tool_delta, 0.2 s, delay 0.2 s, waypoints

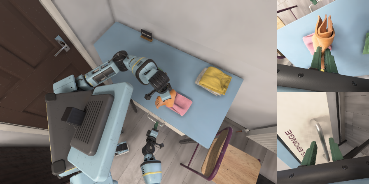R 29 1028 154, 30 45 84, -27 88 -38, 31. L 80 721 271, 21 98 2, -31 5 95, 9. Base. Camera 1746, -10 92 38, 99 10 0

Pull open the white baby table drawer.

R500501510500500501497 L500500500500500500498 B500500500
